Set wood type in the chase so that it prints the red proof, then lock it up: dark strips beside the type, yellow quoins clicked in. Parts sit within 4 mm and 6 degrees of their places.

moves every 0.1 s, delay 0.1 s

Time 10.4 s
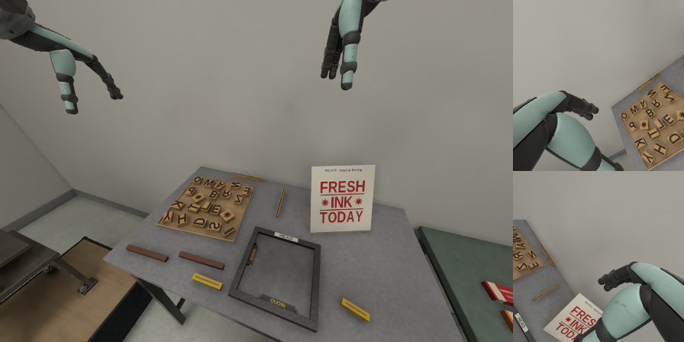C536 R531507322500600500509500600081t513490603i518589604m503590605e591488265 L427518335500600500491500400081t513510603i518411604m503410605e396495247 E505534

B505516448
B506518439
B507520432
B508521429
B508521427
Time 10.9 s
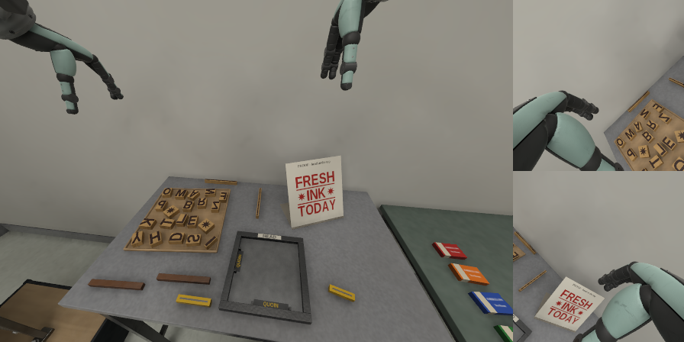C536 R531507322500600500509500600081t513490603i518589604m503590605e592488267 L427518335500600500491500400081t513510603i518411604m503410605e398495243 E505534

B508520428
B508520431
B507519437
B506516446
B504512456
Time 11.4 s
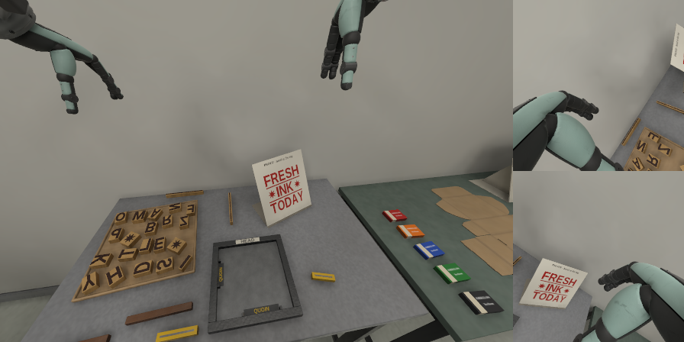C536 R531507322500600500509500600081t513490603i518589604m503590605e591488265 L427518335500600500491500400081t513510603i518411604m503410605e397495246 E505534

R503498497 B503509467
B502506481
hold
hold
hold
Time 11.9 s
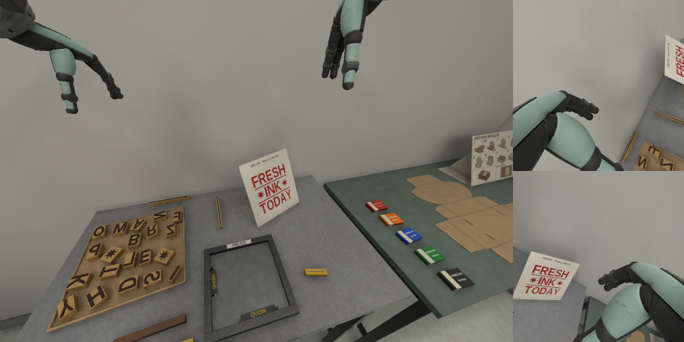C536 R531507322500600500509500600081t513490603i518589604m503590605e592488264 L427518335500600500490500400081t513510603i518411604m503410605e397495246 E505534

hold
hold
hold
E512506
E539520
